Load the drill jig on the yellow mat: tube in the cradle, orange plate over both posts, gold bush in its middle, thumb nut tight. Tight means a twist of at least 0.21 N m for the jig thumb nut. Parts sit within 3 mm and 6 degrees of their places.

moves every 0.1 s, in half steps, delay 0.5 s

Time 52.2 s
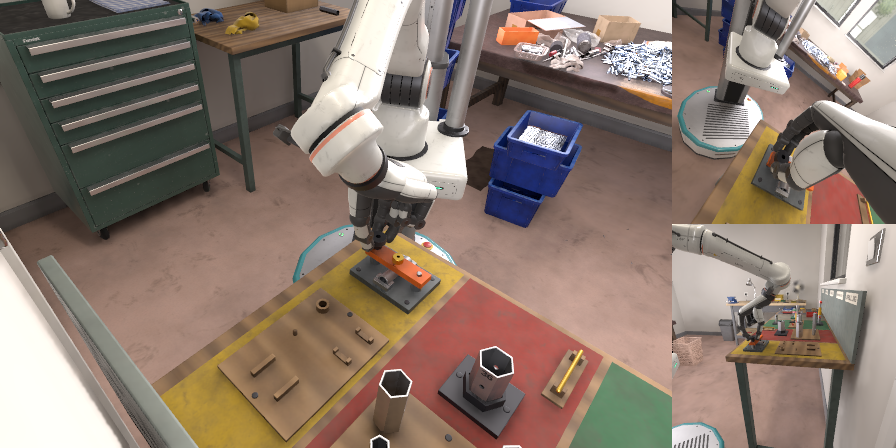C540 R525623383500600501568500573019t523545676i534583678m510588678r485561579l469559572e534530450

R500498500500402500500t499497500i499506499m500504499r500498506l501497504
R500496500501400502500i499506498m500501499r500498505l501497508
R501496502501402502500i500503499r500498509l501500506
R501498502501400502500m500499500r500500505l501500503
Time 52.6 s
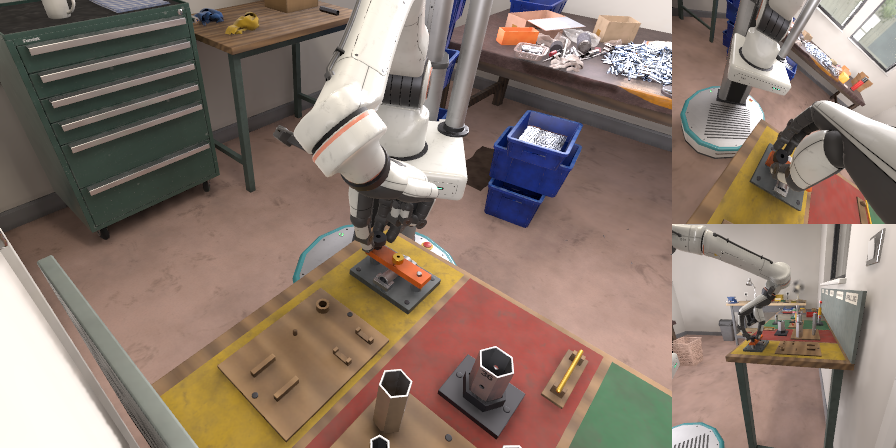C540 R525622382500600500563500578024t522543677i535588679m509590679r485561579l469559572e534530450

R501498502501400502500i500499501r500501505l501500502
R501496502500398500500r500500503l500500502
R500496503498400501500r500500503l500500502
R501496504498398501500i500499500r500499502l500500502
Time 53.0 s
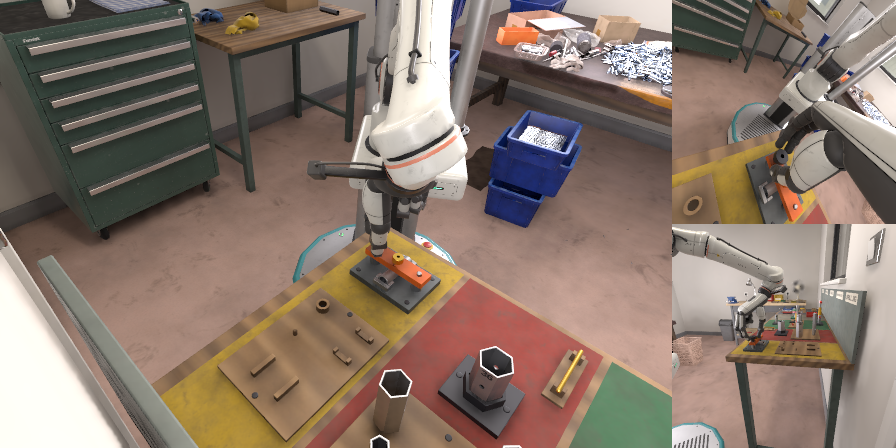C540 R526622382501600500496500600033t522540677i533594678m509594678r486559585l469556578e541530448

R501496504500400500500r500499502l501500502
R500496503500400500500l501500502
R500496503498400501500r500499501l501499501
R501496504498400501500l501499501
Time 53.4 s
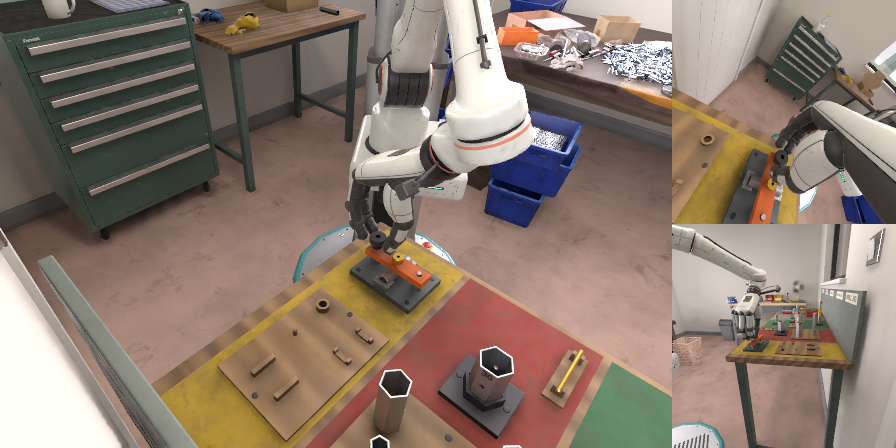C540 R526622382501600500429501570032t521540677i533593678m509593678r486559591l469557581e549523458

R501496504497398500500
R501498504496404498500t500502500i500497500m500498500
R501502504497428500500t500505500i500494500m500496500
R500506503497456500500m500496500
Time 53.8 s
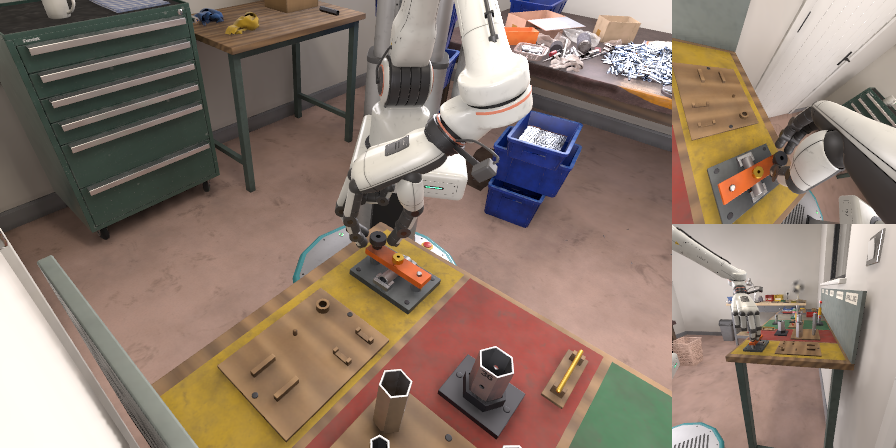C540 R526621382501600501400501503032t521540677i533593678m509593678r486558593l470556584e551515477

R501504502497480500500t500505500i500495500m500496500
Rt500501500i500499500m500499500
Rt501514496i499493498m500495498r500500498l500500499
R498500501t503529490i498485495m499488495r500500496l500500496
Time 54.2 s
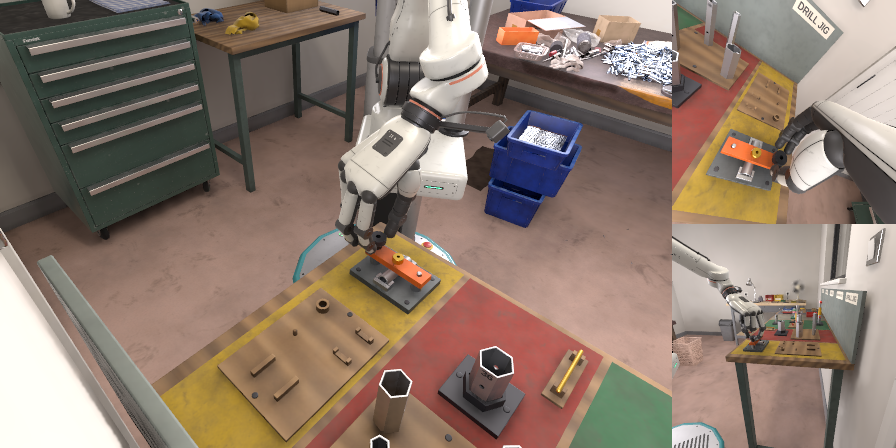C540 R526621383500600501423501436030t522541677i533591678m509592678r486557594l470555584e548511498

Rt504539484i497480492m499483492r500500496l501501496
Ri497480492m499483492r500500496l501501496
R497498500500504500500t504538484i496479492m500483492r500500496l501501496
R498498501500512500500t504538485i496480493r500501496
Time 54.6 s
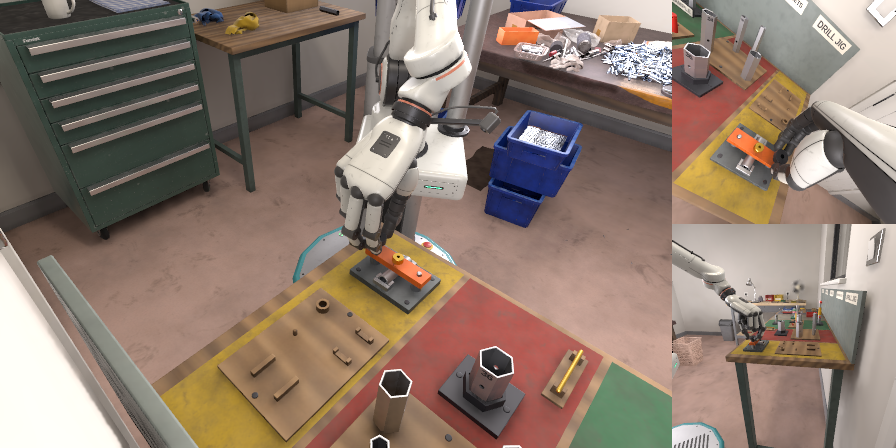C540 R526622383500600500432500426024t522543677i534588679m509589678r486557594l470555584e548511503

R498498501500532500500t504537485i496481493m500484493r500501496l501501497
R497498500500564500500t503533488i496482494m499485494r500501496l500501497
R497498500501588502500t503530489i496484494m499487495r500501496l500501497
R497498500501598502500t503528491i496485495m499488496r500501496l500501497
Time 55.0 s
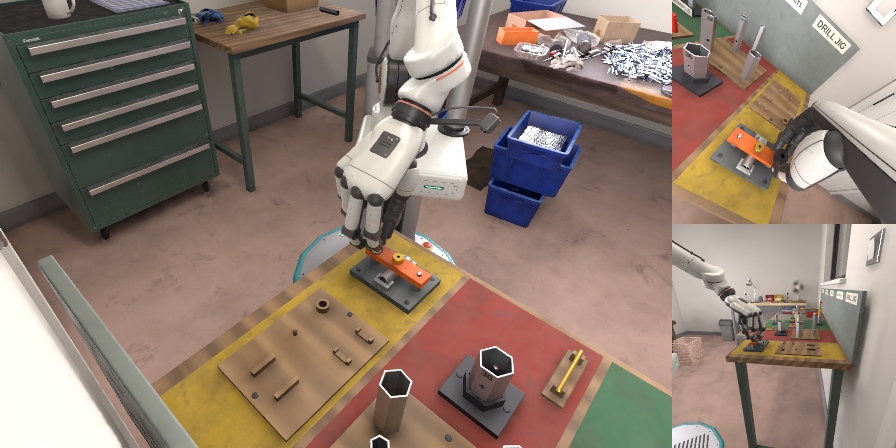C540 R526622383500600500432500427019t522546676i535586678m508587677r486557589l470556580e548511503

R497498500501602502500t502525491i497486495m499490496
R497498500503602500500t502524492i498487496m500491496r499502498l500501498
R497498500503602500500t502522493i498488496m500492496
R496498498503602500500t502523493r499502499l500501499
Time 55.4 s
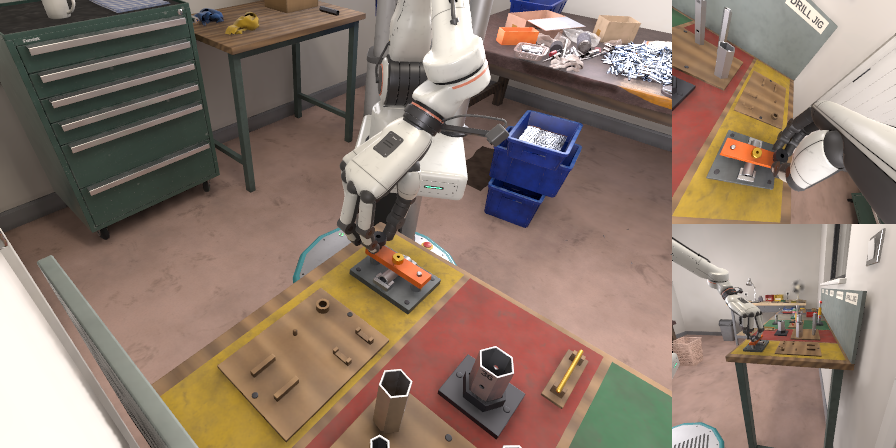C540 R526622383501600500411500454019t522546676i534586678m509587677r486558584l470558575e549511498

R496498498502600499500r500502499
R496498501502602499500
R496498501502602499500t503524492m499490496
R497498500502600499500
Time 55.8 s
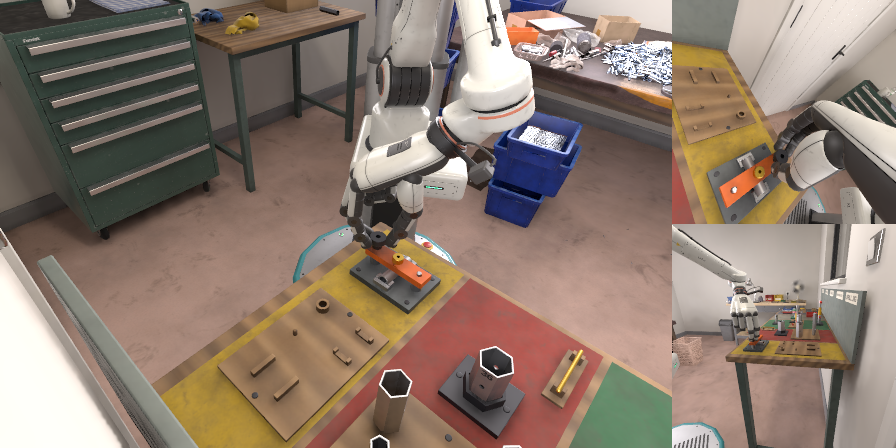C540 R526622383500600499404500529020t522545676i534586678m509586677r486559580l469559573e551515476

R497496500499602498500t504526492i497487496m500489496
R497496502499602498500t504527491i497485495m500488495
R497496502499602498500t504528490i497484494m500487494
R497498502499602498500t504527491m500488495
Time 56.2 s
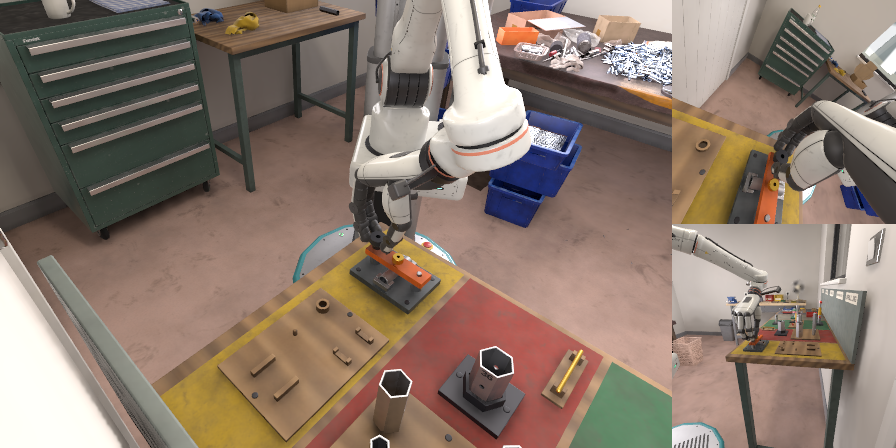C540 R526623383499600500451500587020t521545676i534586678m509587677r486561579l469560572e549524456

R498496501498586497500t504526491i497485495
R498496501498548497500
R498496501
Rt503525492
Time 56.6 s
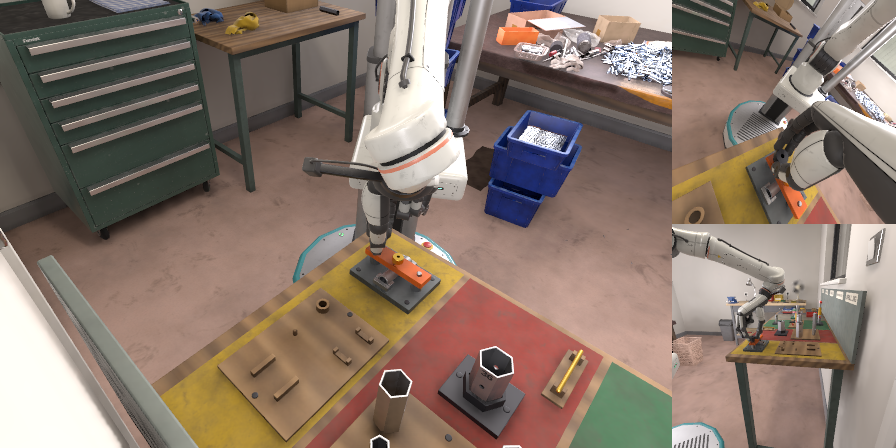C540 R526623382499600501525500597020t521546676i534586678m509587677r486561579l469560572e540531447

Rt501518495i498488496m499492497
hold
Rt501515496i498490497m500494498
R500496500500502500500t501506498i499496499m500497499
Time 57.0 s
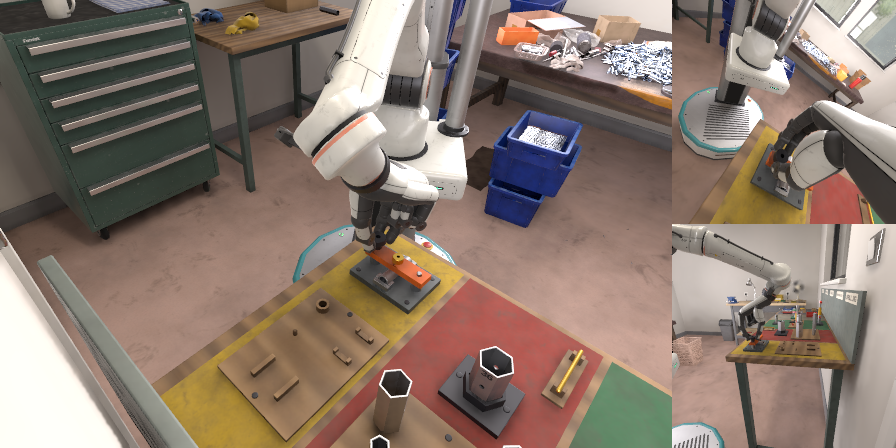C540 R526623383499600501568499573020t522546676i534586678m509587677r486561579l469560572e534530449

R500496500500506500500t500499500i499500500m501500500
R500494500498500501500i500501500m500501500
R501490502497488500500t500498500i500501500m500501500
R501492502499456498500i500501499m500502499
R498496501500422500500t500496499i500503499m500504499
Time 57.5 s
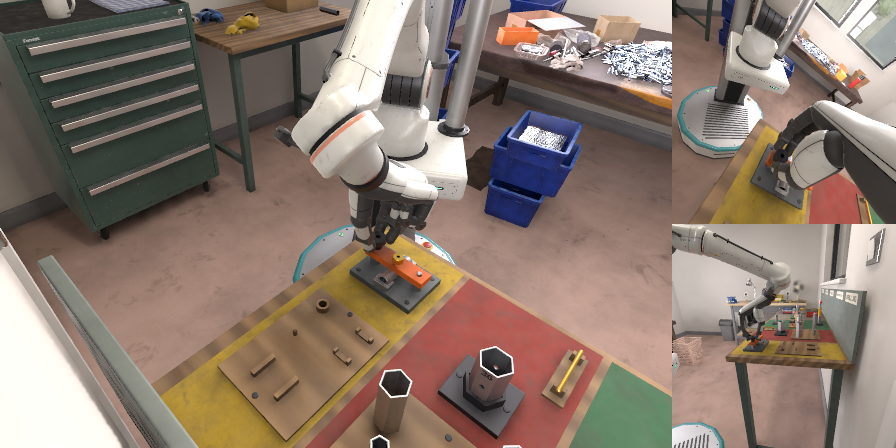C540 R526623382500600501568500573020t522546676i534587679m509587678r486561579l469560572e534530450

R501498502501404502500t500497500
R501498502501398502500t500498500i499503500m500502500
R501498502501400502500i500502500m500499500r500498503l501498503
R500498503501400502500i500501500m500499500r500496505l500498505
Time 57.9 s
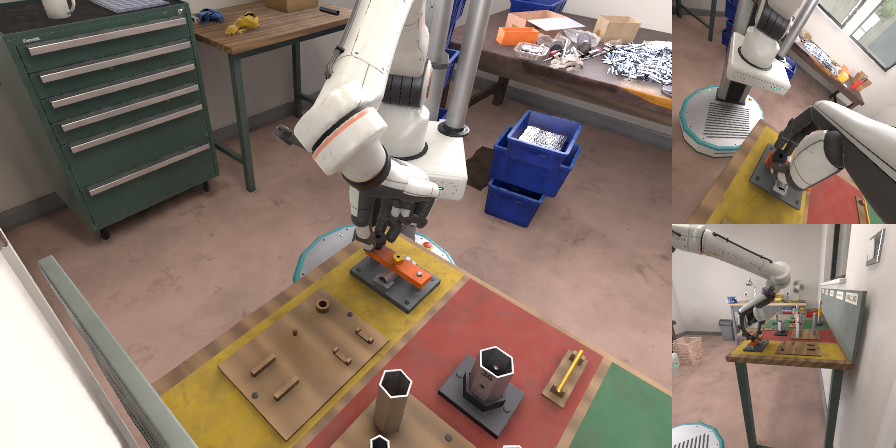C540 R526621382500600500564500577025t522543677i534589679m509589678r486561579l469560572e534530450

R501498504501398502500r500497509l501497508
R501498504502402503500i500499500r500499506l501498507
R502498503500400503500m500501501r500500504l500500504
R500496503500398503500r500500503l500500502
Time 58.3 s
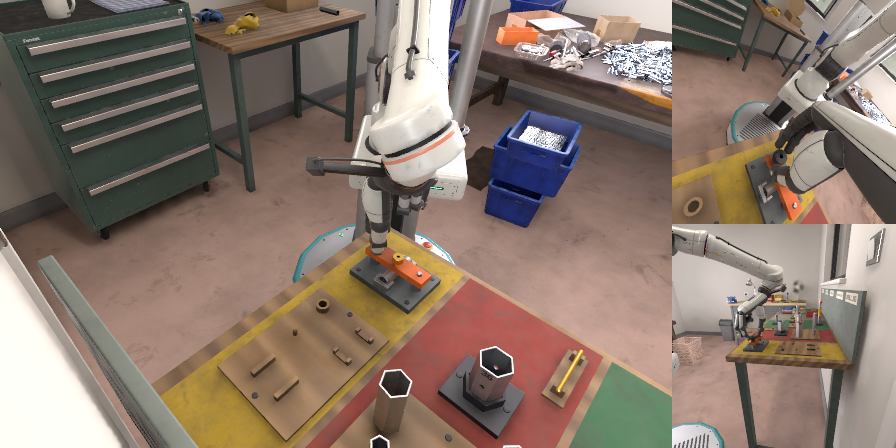C540 R526621382501600499498501600031t522540676i533593678m509593677r486561580l469560572e541530448

R501496504500400500500t499500501r500500503l500500503
R501496504500400500500t499500500r500500503l501499503
R501498504498400501500r500500503
R501498504497398500500
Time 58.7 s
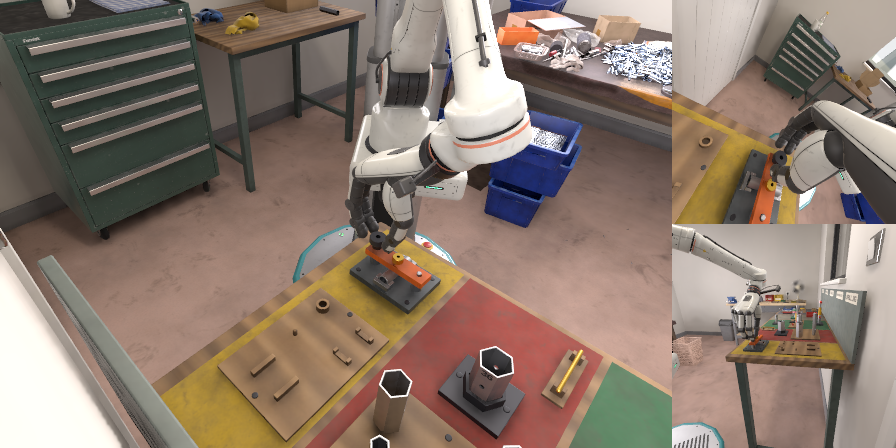C540 R526621382501600500431500572031t522540676i534593678m509592677r486558588l469556581e549523458

R501498504497400500500
R499498506497404500500t500501500i500498500m500498500
R499504506497424500500t500504500i500495500m500494500
R501510504497456500500i500494500
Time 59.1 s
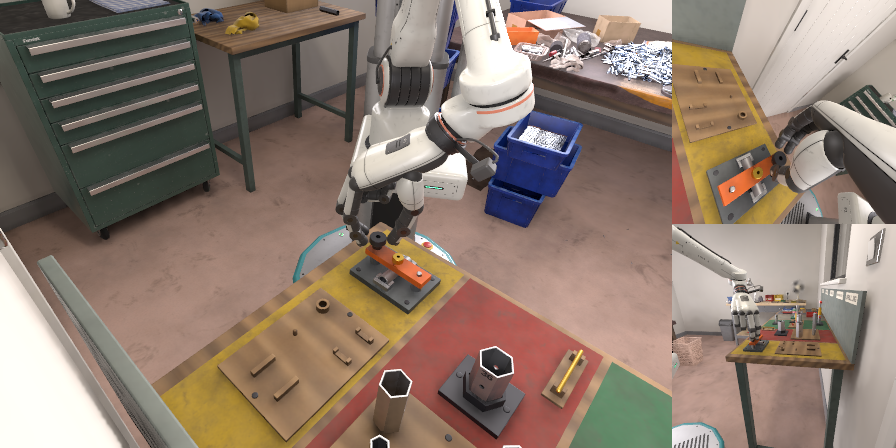C540 R526621383500600501400500505031t521540677i534593678m509593678r486558592l469556584e551515477

R501510502497486500500t500504500i500494500m500494500
R500504503497508500500t501503499i500498499m500498499
R500502503499542498500t502519495i498491497m499492496r500500497l501500498
R500502500500576500500t504533488i497484494m499485492r500500496l501501496
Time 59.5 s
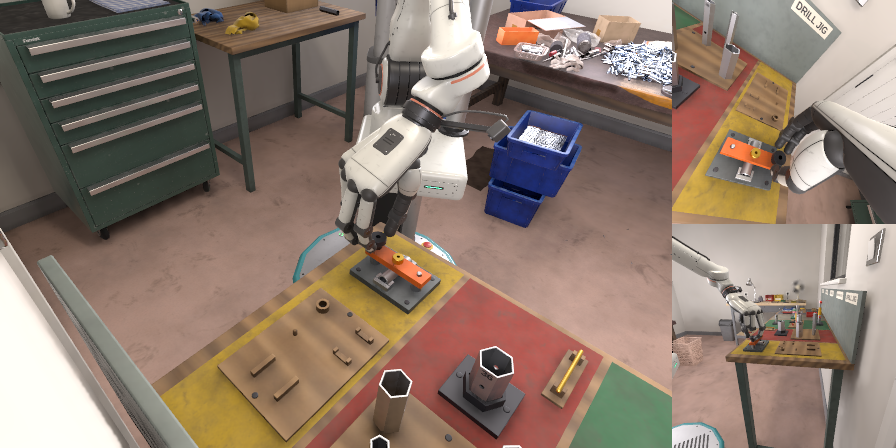C540 R526621383500600501422501437030t521541676i534592678m509592678r486558593l470556584e548511498

R499500498501594502500t504538484i496480492m499482491r500500496
R499500498501602502500t504539484i497479492m499482492r500500496l501501496
R498498497501602502500r500500496l501501497
R498498497503602500500r500501496l500501497
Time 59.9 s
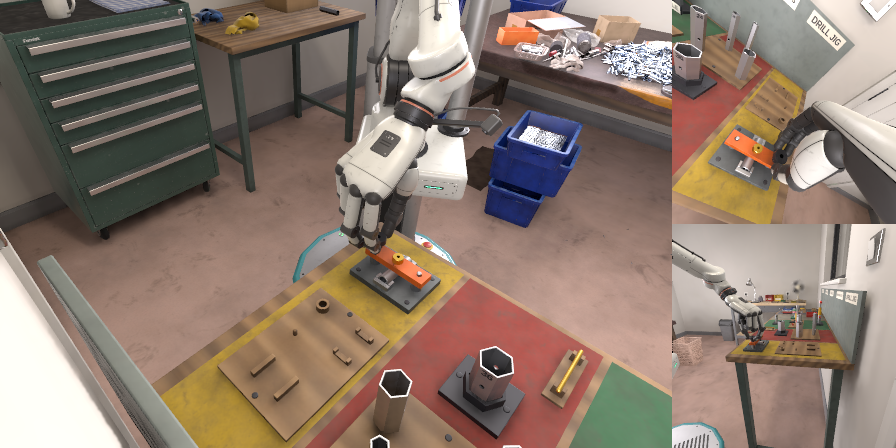C540 R526622383500600500425500433023t521544676i534588678m509588678r486558593l470556584e548511502

R496498498503602500500t506537485i496481493m500484493r499501496l500501497
R496498498503602500500t506534487i496483494m501486494r499501496l500501497
R496498498502600499500t506532489i496484495m501487495r499501496l500501497
R494498499500602500500t506529490i496485495m500488495r500501497l500501497
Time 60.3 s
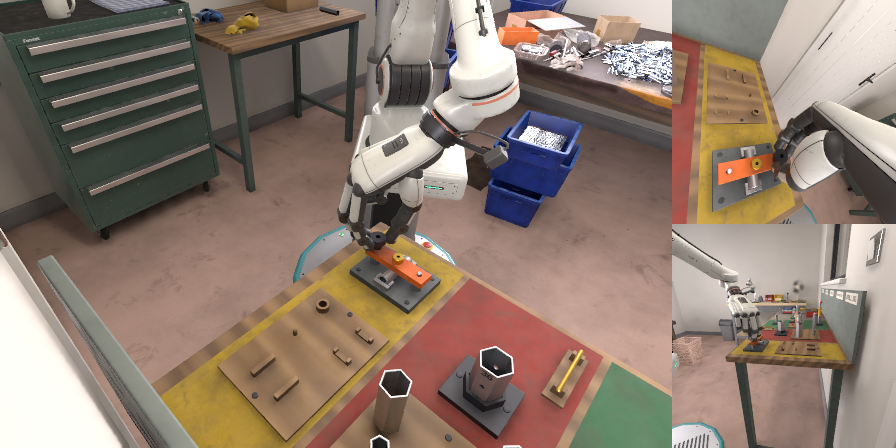C540 R526622383500600499400500498018t520546676i534586677m508585677r486558588l470557579e550513486

R494498499500602500500t506527491i496486495m500489495r500501497l500501497
R494500499502604499500t506523493i496487496m500490496r500502498
R494498499500602497500t505521493i497488496m500491496
R496498501499602498500t505520494
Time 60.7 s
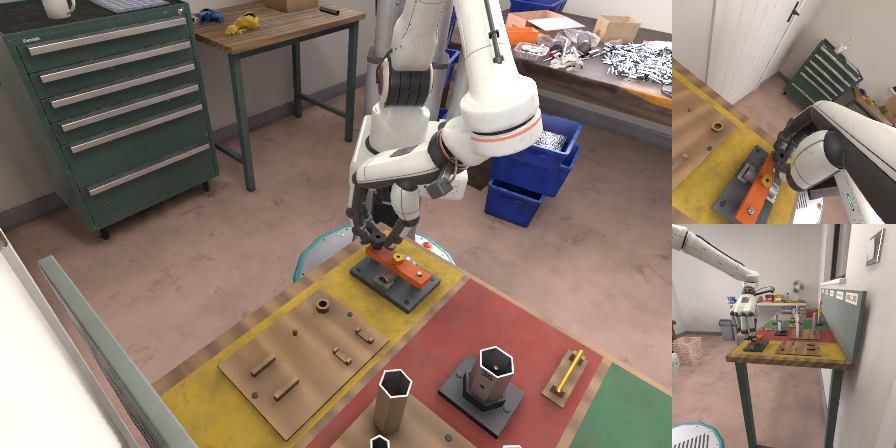C540 R527623383499600500427500568018t519546676i535586678m508585677r486558583l470558575e551520463

R494500502497600500500
R494498502497600500500t504524492i497486495m500490496
R497498502498572497500t504526491i497485495
R497498502498530497500t505527491i497484495m500489496
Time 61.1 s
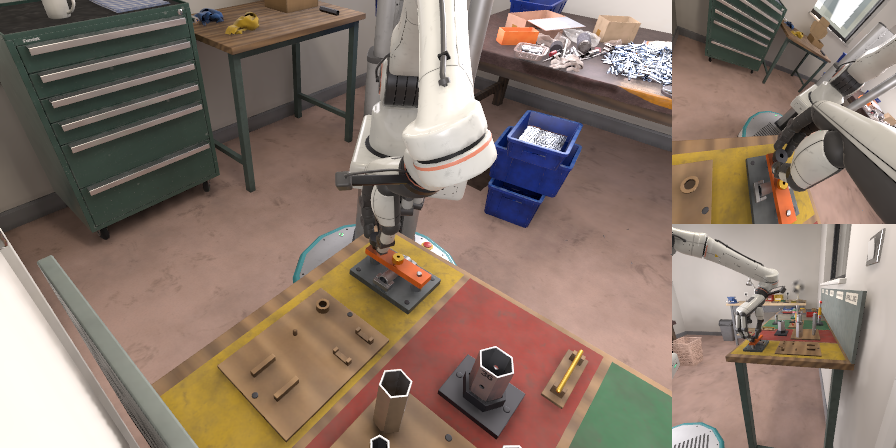C540 R526623382499600501495499600019t520546676i534587678m509585677r486560580l469559572e544529449

Ri497484494
hold
Rt504524492i497486495m500491496
R497498502499502498500t502511497i498494498m500496498
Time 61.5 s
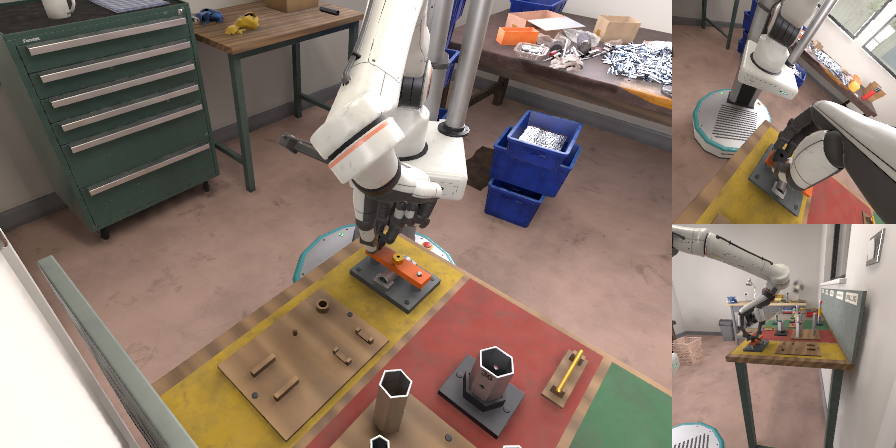C540 R526623382499600501563500578019t521546676i534587678m508585677r486560580l469559572e535531448

R497498502500506500500t500499500i500501500m500501500
R500496503500502500500i500501500
R500492503498490501500t500498500i500501500m500501500
R498492501497458500500t501498500i500502500m500502500
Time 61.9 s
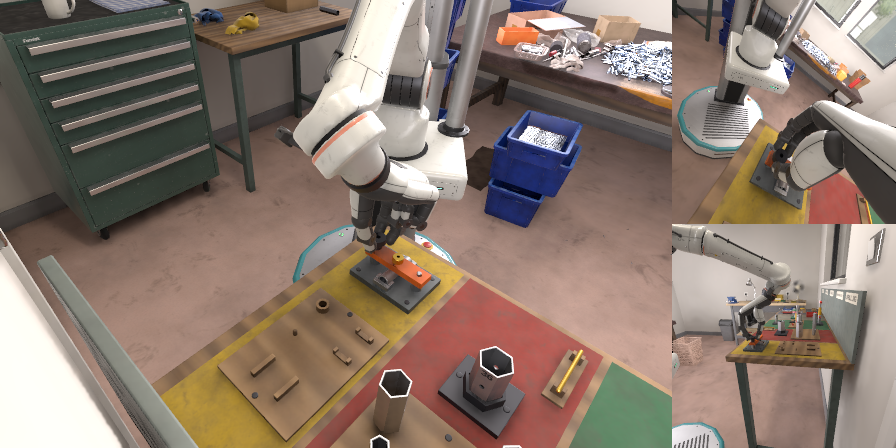C540 R526623382500600501568500573018t521546676i535587678m508585677r486560580l469559572e534530450

R498494501500424500500t500497500i500504500m500503500
R500498500501406502500m500503499
R501498502501400502500t500499500i500502500
R500496503501402502500
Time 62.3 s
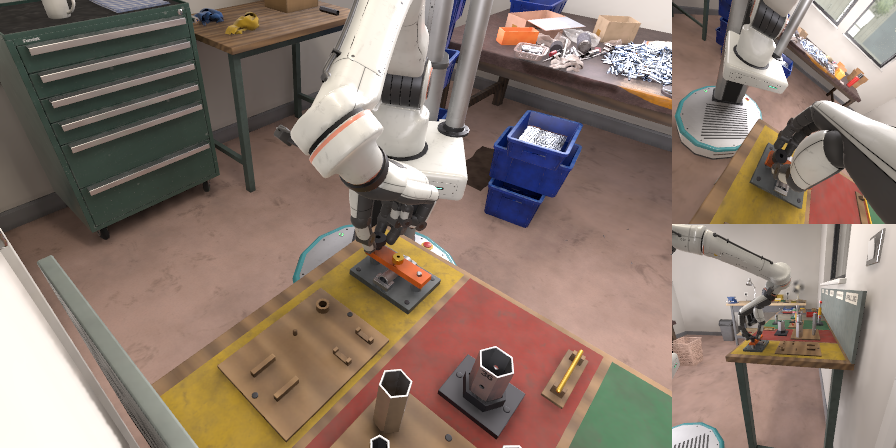C540 R526622382500600501568499573023t520544676i535589678m508587678r486560580l469559572e533530450

R500498503501398502500i500501500m500501500r500499502l500499502
R501498502501400502500i499500500r500496504
R501496502501400502500t500499501m501501501r500498508l501497507
R501496502501398502500r500499506l501498504
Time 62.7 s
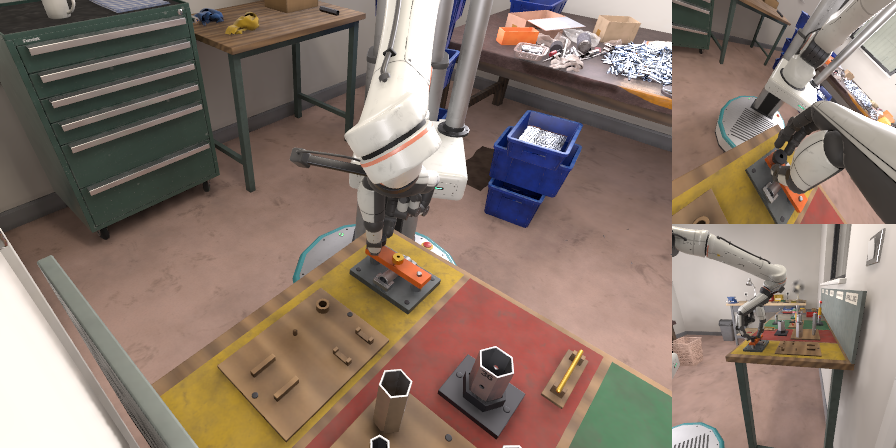C540 R526622382500600499519501598029t521541676i535593678m508591677r486560580l469559572e539530448

R501496504501400502500r500500504l501498508
R501498504500400500500t501500500r500500503
R501498504498400501500r500500503l501499506
R501496504497400500500r500500503
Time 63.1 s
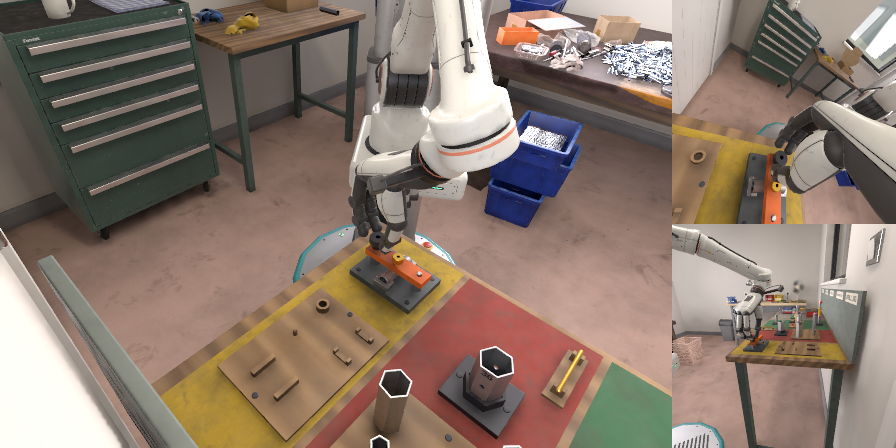C540 R526621382501600500447501585030t521541676i534593678m508592677r486558582l468558574e547525454

R501496504497400500500r500500503
R501498504497402500500r500500503
R501498504499400498500t500501500i500498500m500498500
R501502504497422500500i500494500m500495500
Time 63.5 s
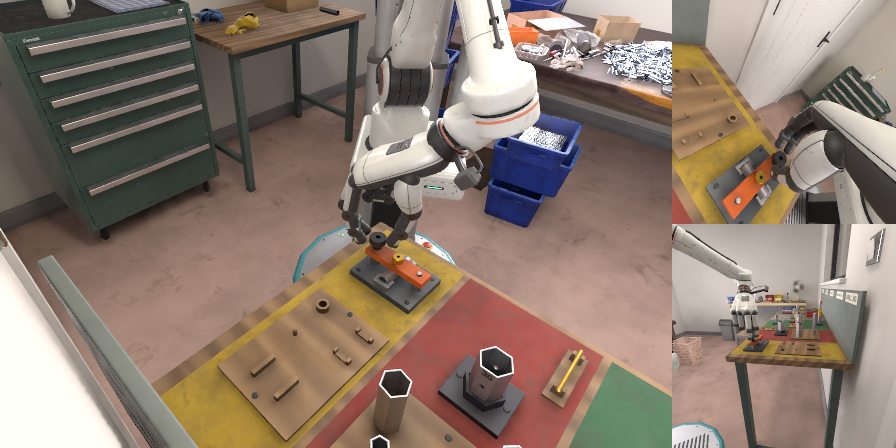C540 R526621383500600501403500525031t521540677i534593678m509593678r486557589l469556582e551517471

R500508503496452501500i500494500m500495500
R501510502497482500500i500494500m500495500
R500504503499506498500t500508498i499497498m500498498l500500499
R500502503499540498500t501522494i498491496m499493496r500500497l500501497
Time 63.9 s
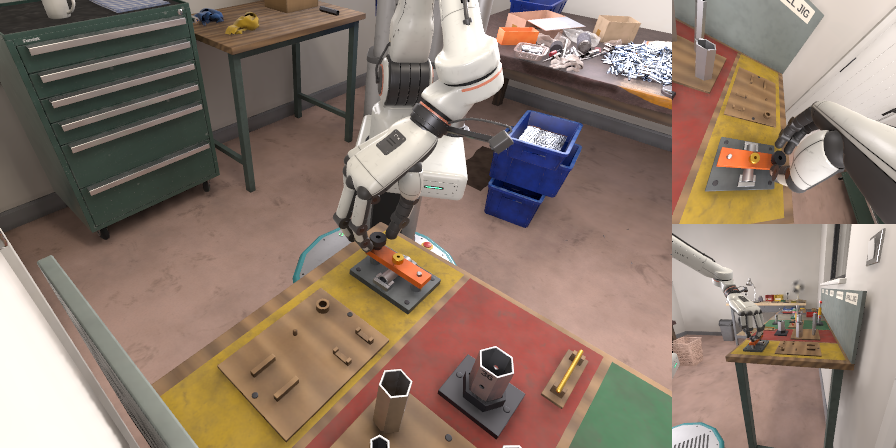C540 R526621383500600501412501453031t522540677i534593678m509593678r486557593l470555585e549512493

R500502500500574500500t503535488i497485494m499486493r500500496l501500496
R499500498500594503500t504539484i496480492m499483492r500500496l501501496
R499498498501600502500r500500496l501501496
R498498497501602502500t505539484i496479493r500500496l501501496
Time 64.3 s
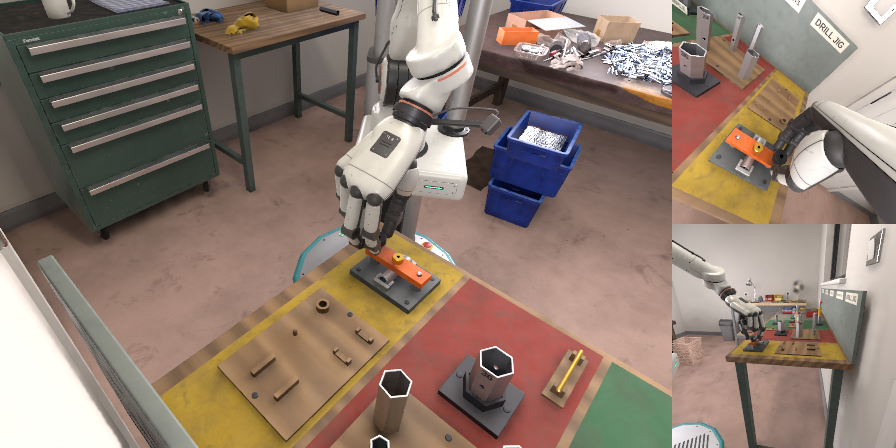C540 R526622383499600501430500429025t522541677i534587679m509587678r486557593l470555585e548511502

R496498498501602502500r500501496
R496498498503604500500r500501496l500501497
R496498498502600499500t505537485i497480493m500485494r499501496l500501497
R496498498502602499500t505535486i497481493m500486494r499501496l500501497
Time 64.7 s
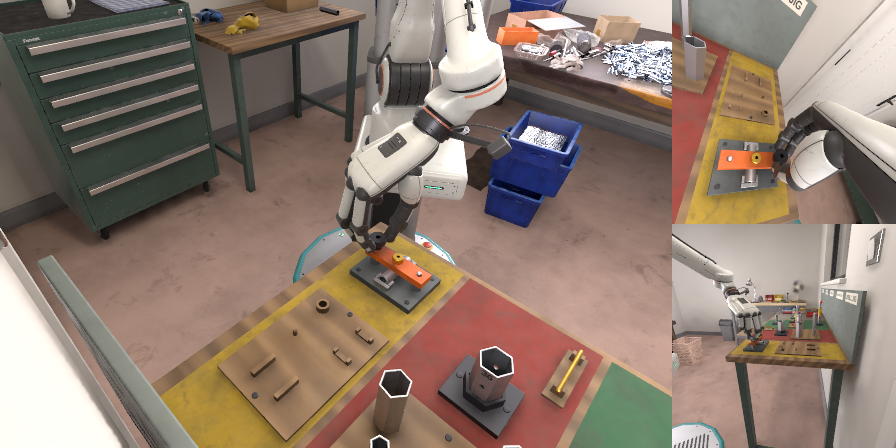C540 R526623383500600499403500477019t521546676i534587677m508585676r486557589l470556580e549512491

R494498499502602499500t505532488i497482494m500487495r499501497l500501497
R494498499502600499500t505530489i497484494
R494498499500602500500t505528490m499488495r500502498l500501498
R496498501499602498500t505526491i497485495m499489495
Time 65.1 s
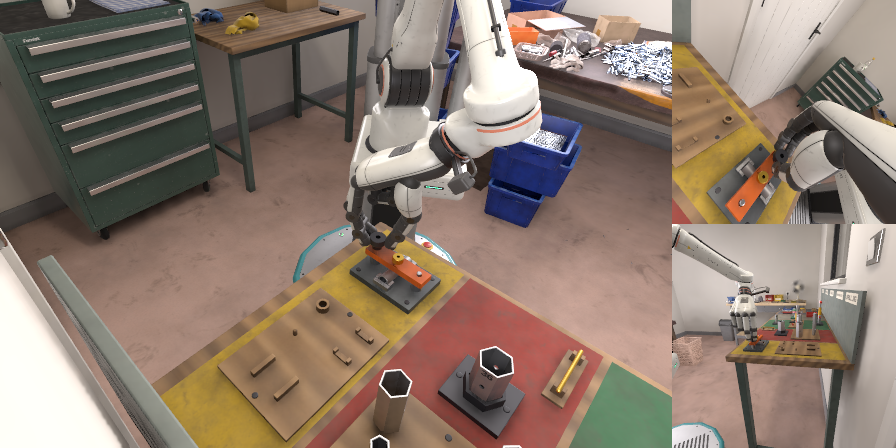C540 R527623383500600499414500552019t520546676i533587678m508585676r486558584l470557576e551518469

R496498501499604498500t505525491i497486495r500502499
R496498501499600498500t504525492
R497498502499602498500t504526491i497485495
R497496502498576497500t504530490i497482494m500487495
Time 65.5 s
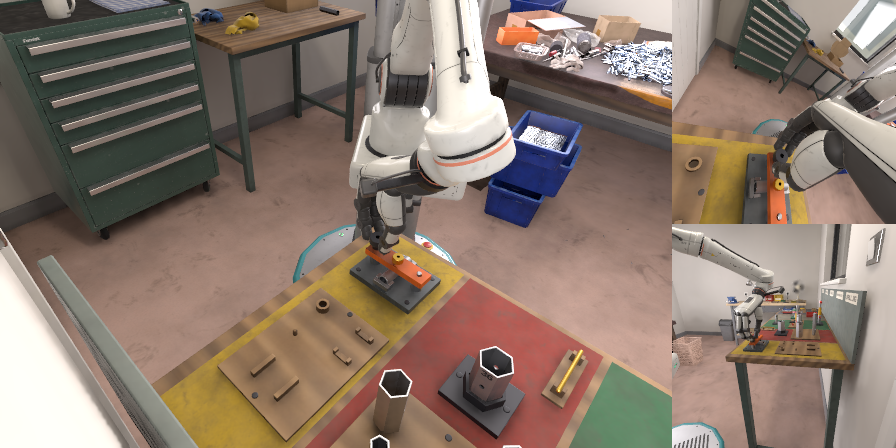C540 R526623383499600500473499596019t520546676i534587678m509586677r486559581l469559573e547527452

R497496502498534497500t504531489
R500496503496508498500t505532488i497482493
Rt505531488
Rt504527491i496485495m500490496r499501499
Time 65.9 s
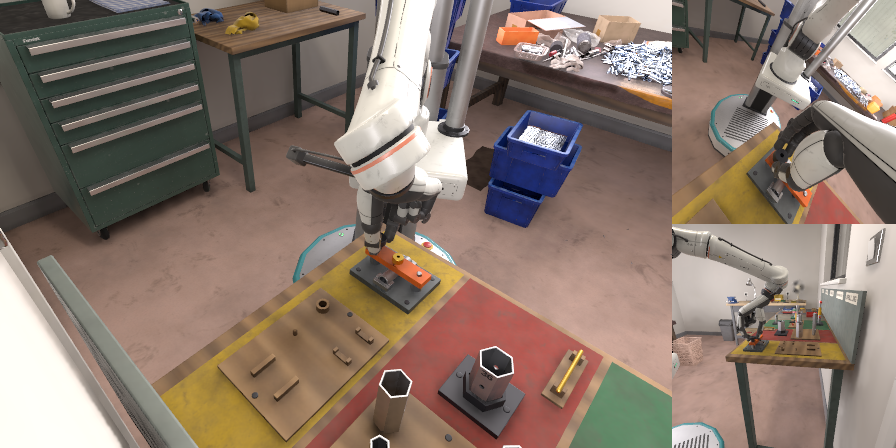C540 R526623382498600501548500588019t521546676i534587678m508586677r486561580l469559572e538531447

R498498501t503519494i497489496m501493497
hold
Rt502514496i498491497m500495498
R500498503500504500500t500504499i500497499m499498499
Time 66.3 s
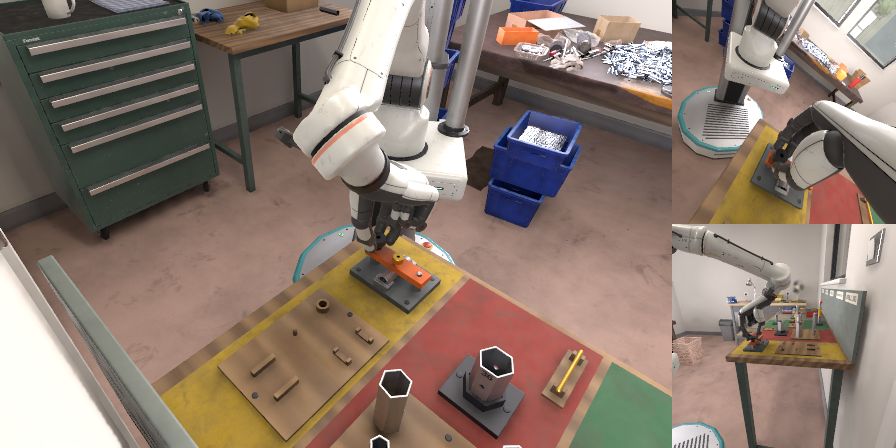C540 R526623382500600501568500573019t521546676i535587678m508585677r486561580l469559572e534530450

R500496503500506500500t500499500i500499500m499500500
R498494501500498500500t500499500i500501500m500501500
R498492501500478500500t500499500i500502500m500502500
R500492503500444500500t500498500i500502500m500502500
R500494503500416500500t500497500i500503500m500503500
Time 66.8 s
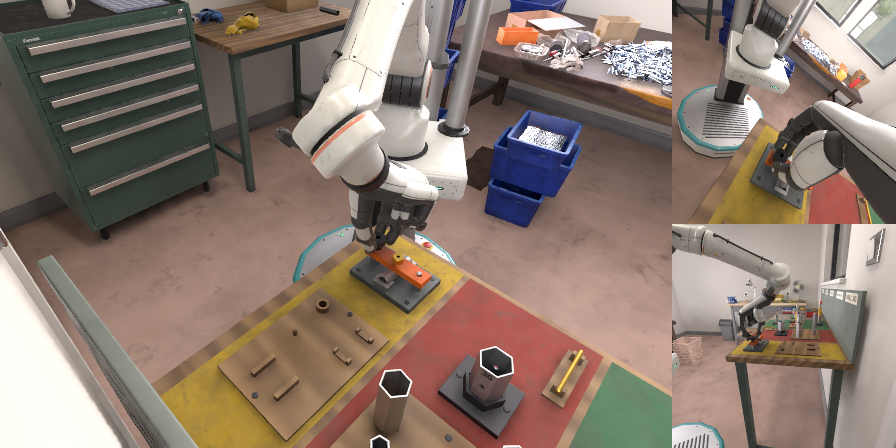C540 R526623382500600500568500573020t521546676i534588678m509586677r485561579l469559572e534530450

R501498502500404500500m500502499
R501498502501400502500
R501498502501398502500r501499502l500499501
R501498502501400502500m501501501r501498506l500498505
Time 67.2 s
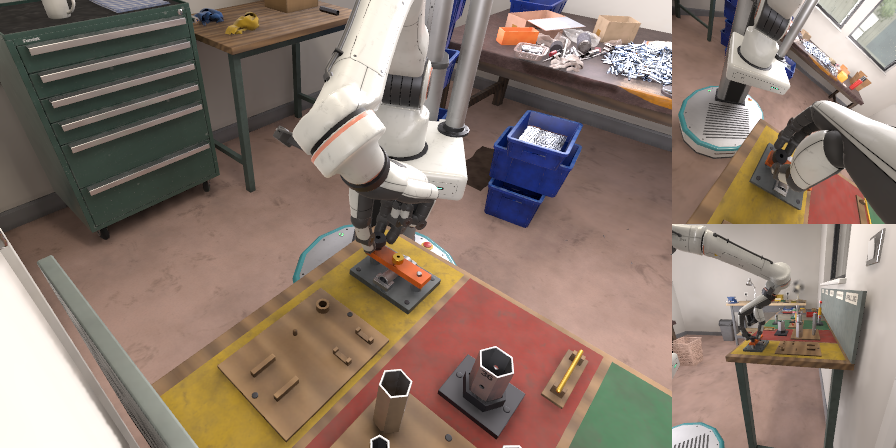C540 R526622382500600500564500577024t521544676i534590678m508588678r485561579l469559572e534530449

R500498503501402502500i499500500r501498505l501496506
R500496503500400503500m501501501r500498509l501498507
R502496503500400503500r500499506l500499504
R502496503498400501500r499500505l501500502
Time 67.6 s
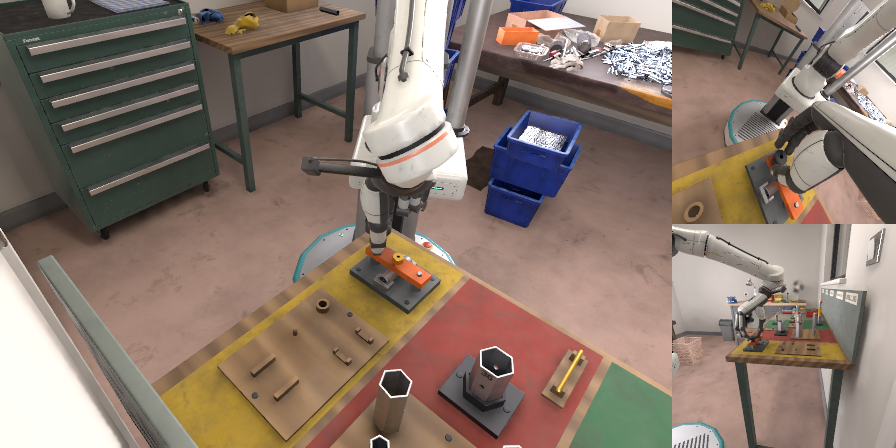C540 R526621382501600499502501600029t521541676i534592678m508591677r485561579l469559572e542529449

R500496503500400500500r499500503l501500502
R501496504500400500500r500500503l501500502
R501498504498400501500l500500502
R501498504497400500500r500499502l500500503
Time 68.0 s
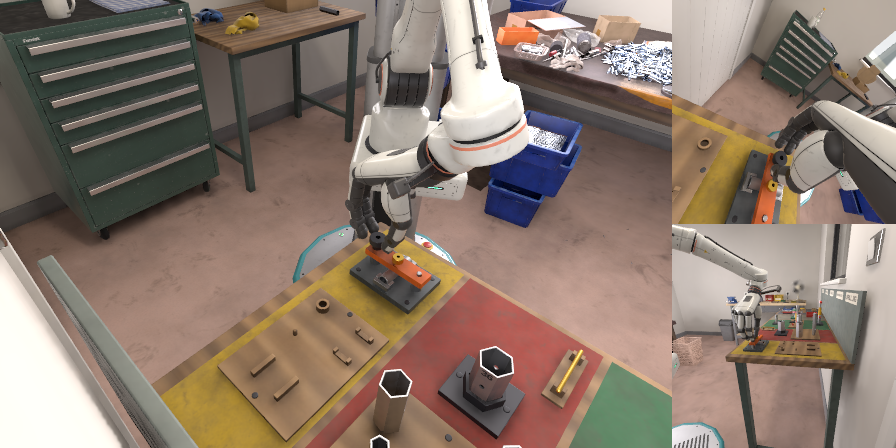C540 R526621382501600500433501574030t521541676i534593678m509592678r486559586l469556578e549523459

R501498504497400500500
R501498504497408500500t500499500i500496500m500496500l501500502
R501506504496434498500i500494500m500495500
R501510504496464498500i500494500m500495500
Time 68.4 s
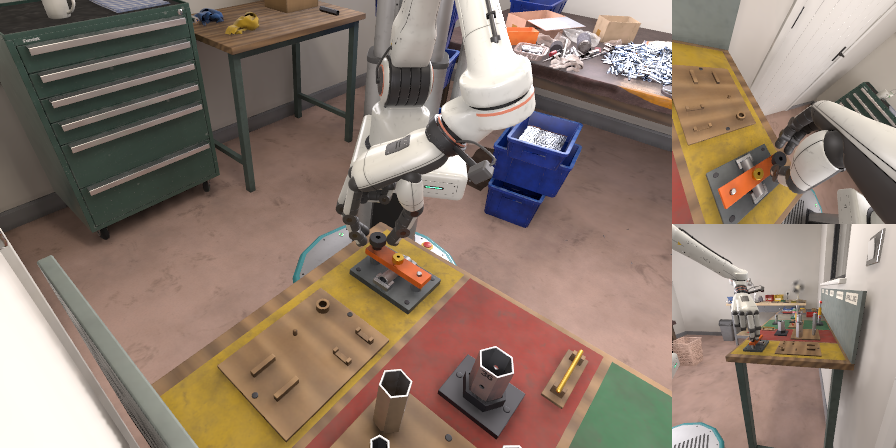C540 R526621383501600501400500509031t521541676i534593678m509592678r486558591l470556581e551515478

R500508503497492500500t501505499i500498499m500498499
R500502503497518500500t502518496i499492497m500493497r500500497l500500498
R501502502500554500500t503532490i498486495m499487494r500500496l501500496
R500500500500584500500t504538485i497480493m499482492r500500496
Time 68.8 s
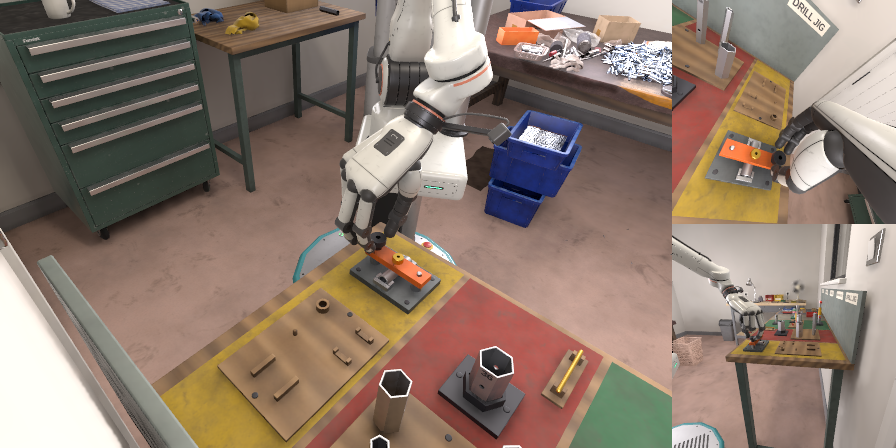C540 R526621383499600502420501440030t521540676i534592678m509592678r486557593l469556584e548511499

R499500498501598502500m499484492r500500496l501501496
R498498497501602502500t505538485i496479492m499483492r500500496l501501496
R498498497501602502500m499484493r500501496
R498498497503600500500t506538485i496480493r500501496l500501497
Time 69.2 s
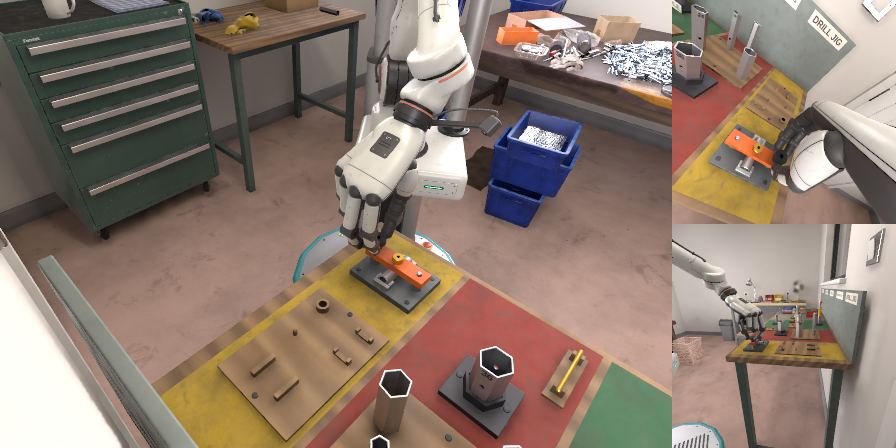C540 R526623383500600500427500432023t521543676i534588678m509587677r486557593l470556584e548511502

R496498498503602500500t506537485i496481493m500485493r500501496l500501497
R496498498502602499500t506535487i496482494m500486494r500501496l500501497
R496498498500602500500t506532488i496483494m500487494r500501496l500501497
R494498499500604500500t506530489i496484494m500487494
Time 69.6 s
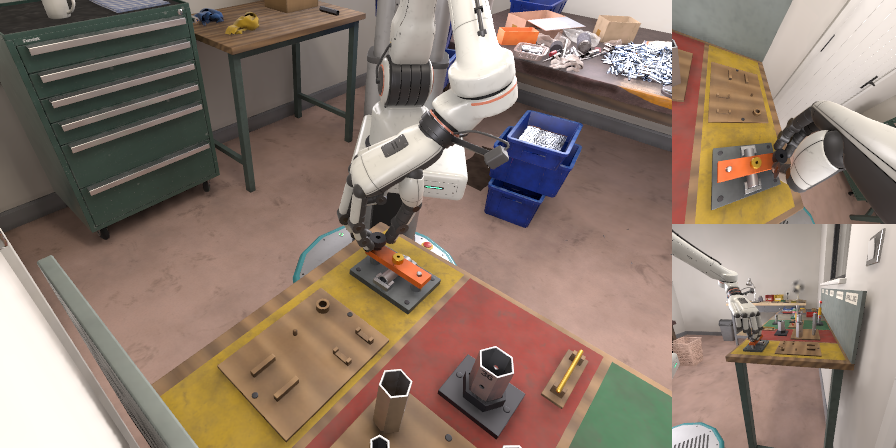C540 R526623383500600499400500495018t520546676i535586677m508584676r486557588l470557579e550513483

R494498499502602499500t506528490i497484494m500488494r499502498l500501498
R494498499500602497500t506527491i497485495m500489495
R494498499499602498500r499502499
R496498501499600498500
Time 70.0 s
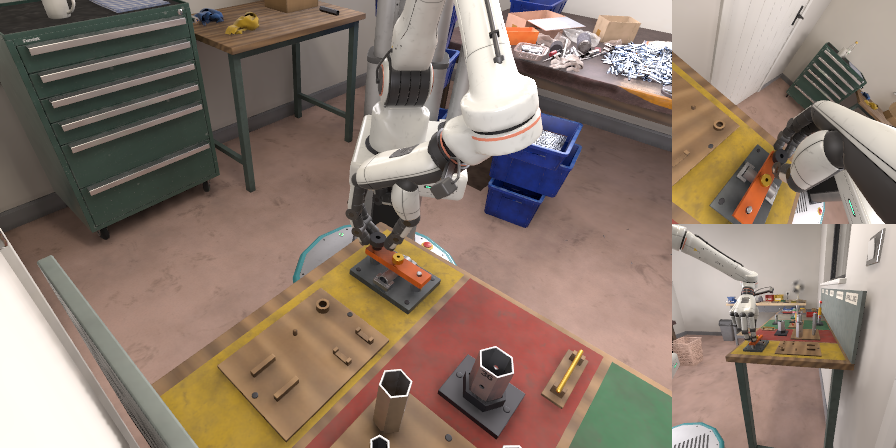C540 R526623383500600500424500565018t520546676i535586678m508585677r486558583l470558575e550521462

R494498502499602498500
R494498502499594498500t504528490i497483494m500488495
R497498502498558497500t505530489
R497498502496522498500t505531489i496482493m499487494
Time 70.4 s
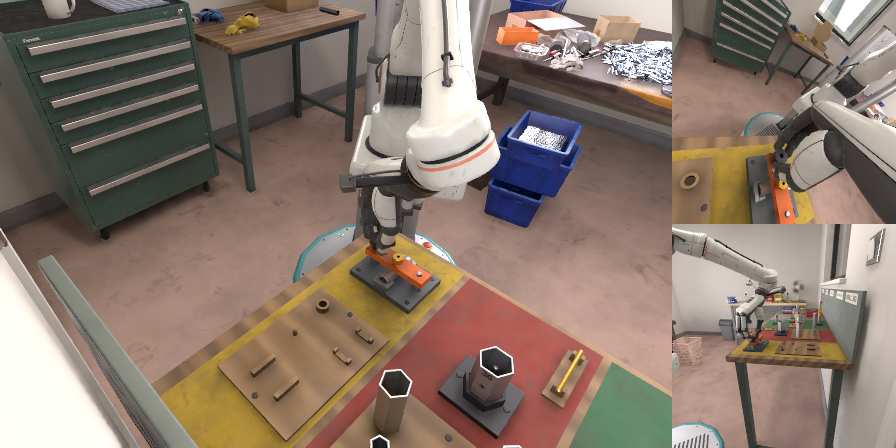C540 R526623383499600500491499600019t520546676i534587678m509585677r486560580l469559572e544529448

hold
hold
R497498502499502498500t504524492i497486495m500490495
R498496501499506498500t501508498i499495499m500497499
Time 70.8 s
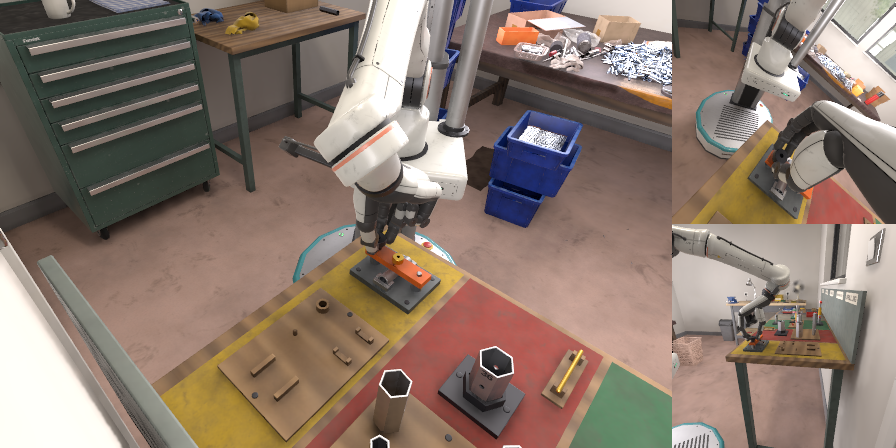C540 R526623382499600502561499579019t521546676i534587678m509585677r486560580l469559572e535531448

R498494501500498500500t500499500i501500500m501500500
R498490501500482500500t500499500i501501500m500501500
R498492501498448501500t500498500i500501500m500501500
R498494504498416501500t500498500i500502500m500502500
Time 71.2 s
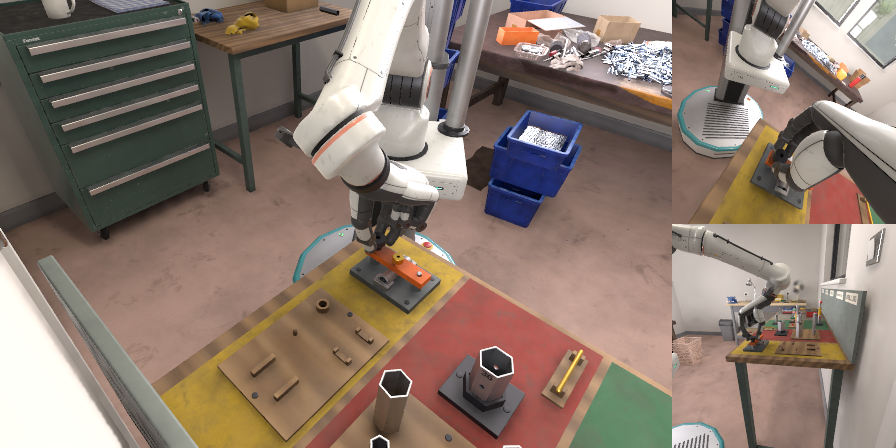C540 R526623382500600500568500573019t521546676i534587678m508585677r486560580l469559572e534530450

R500496503500404500500t500497500i499502500m500502499
R500498500503400500500
R500498500501400502500t500499500
R501498502501400502500r501500500l499500500
